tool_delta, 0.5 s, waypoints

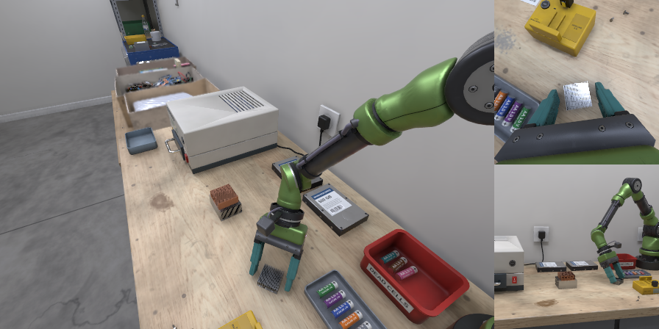R 36 492 248, -24 83 -50, -90 0 43, 69. Camera 516, -2 61 79, 100 3 0

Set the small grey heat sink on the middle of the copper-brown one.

R499500502500500500460
